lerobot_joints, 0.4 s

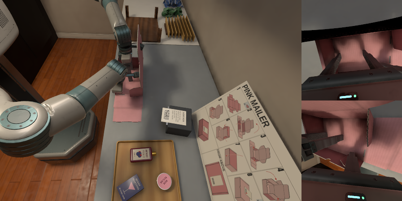R joints 76 35 -97 97 95 -55 59, 583 -62 28, -8 46 -89, -8 -89 -45, 0. L joints 80 19 -100 88 75 -74 71, 644 51 16, 10 0 -99, -2 -100 0, 88. Torso joints 722. Base. Camera 685 -613 660, 9 58 -81, 100 -6 6
{"right_j1.pos": 75.8, "right_j2.pos": 35.0, "right_j3.pos": -96.7, "right_j4.pos": 96.6, "right_j5.pos": 95.4, "right_j6.pos": -55.2, "right_j7.pos": 59.4, "right_grip.pos": 0, "left_j1.pos": 80.1, "left_j2.pos": 19.1, "left_j3.pos": -100.4, "left_j4.pos": 88.1, "left_j5.pos": 75.1, "left_j6.pos": -74.2, "left_j7.pos": 71.1, "left_grip.pos": 69, "t1.pos": 721.7, "forward.pos": 0.0, "left.pos": 0.0, "turn_left.pos": 0.0}

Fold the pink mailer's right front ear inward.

{"right_j1.pos": 83.4, "right_j2.pos": 34.9, "right_j3.pos": -97.9, "right_j4.pos": 101.1, "right_j5.pos": 85.4, "right_j6.pos": -56.2, "right_j7.pos": 67.3, "right_grip.pos": 0, "left_j1.pos": 79.5, "left_j2.pos": 19.0, "left_j3.pos": -100.8, "left_j4.pos": 87.7, "left_j5.pos": 74.4, "left_j6.pos": -73.6, "left_j7.pos": 71.2, "left_grip.pos": 69, "t1.pos": 721.2, "forward.pos": 0.0, "left.pos": 0.0, "turn_left.pos": 0.0}
